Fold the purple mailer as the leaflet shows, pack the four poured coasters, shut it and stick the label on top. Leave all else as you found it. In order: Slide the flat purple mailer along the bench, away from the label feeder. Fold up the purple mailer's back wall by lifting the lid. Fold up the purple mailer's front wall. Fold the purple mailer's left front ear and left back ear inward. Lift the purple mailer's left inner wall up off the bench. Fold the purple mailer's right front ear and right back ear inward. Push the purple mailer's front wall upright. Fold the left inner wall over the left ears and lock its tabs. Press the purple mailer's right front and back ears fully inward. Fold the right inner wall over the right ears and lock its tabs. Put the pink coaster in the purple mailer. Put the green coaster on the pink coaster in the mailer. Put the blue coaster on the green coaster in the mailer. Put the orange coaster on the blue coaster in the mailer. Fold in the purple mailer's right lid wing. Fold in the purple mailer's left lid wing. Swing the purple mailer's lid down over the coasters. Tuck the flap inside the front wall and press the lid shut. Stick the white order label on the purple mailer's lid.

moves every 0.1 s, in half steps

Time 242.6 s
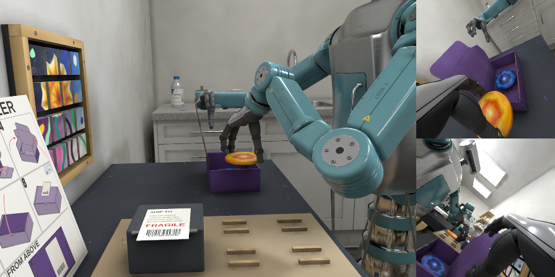C510 R500533543507562422499421438083t515498624i521596626m504596625e559519574 L519550471498600502565503424089t515512623i521408626m504408625e553536390

L483510590502510499500
L483508590503512501500
L484510587501512502500t500470504m501511499
L484510587501510502500
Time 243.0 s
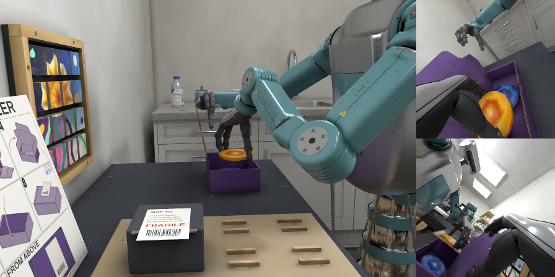C510 R500533543507562422499421438083t515498624i521596626m504596625e559519574 L515552490498600502559503419089t515512623i521408626m504408625e549534406

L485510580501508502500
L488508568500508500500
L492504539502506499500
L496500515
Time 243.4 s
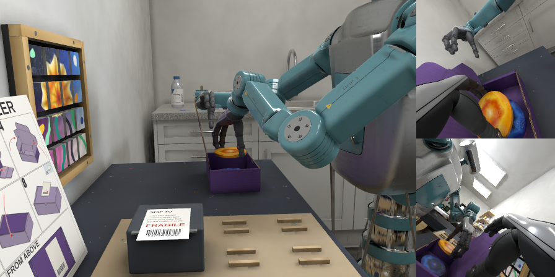C510 R500533544507562421499421438083t515498624i521596626m504596625e559519574 L513554504499600502554503416089t514512623i521408626m504408625e546531417

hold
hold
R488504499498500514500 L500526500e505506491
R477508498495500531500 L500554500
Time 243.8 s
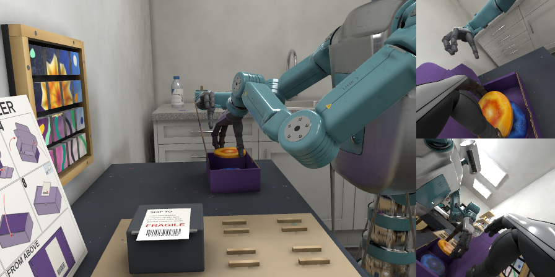C510 R499533543505561421502421439083t515498624i521596626m504596625e558518574 L513556505499600503554503416089t514512623i521408626m504408625e547531417

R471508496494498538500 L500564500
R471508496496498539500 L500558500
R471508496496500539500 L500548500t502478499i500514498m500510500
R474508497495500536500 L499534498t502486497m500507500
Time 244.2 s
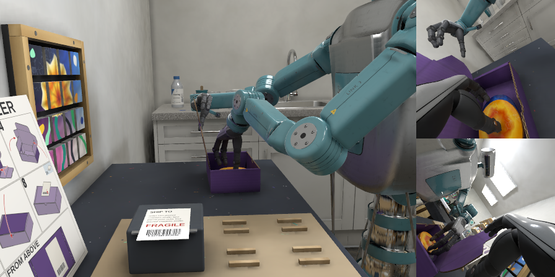C510 R493535542488557419525423442083t515498624i521596626m504596625e551515569 L513565505499600503554504416047t514487627i521429625m505420624e550534416

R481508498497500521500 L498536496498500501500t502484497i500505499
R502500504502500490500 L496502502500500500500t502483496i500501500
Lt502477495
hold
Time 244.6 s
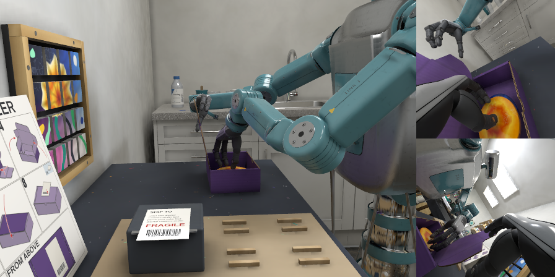C510 R492535543487557419527423442083t515498624i521596626m504596625e551514569 L512566505500600502554502416026t516470623i521433624m505425624e549534417

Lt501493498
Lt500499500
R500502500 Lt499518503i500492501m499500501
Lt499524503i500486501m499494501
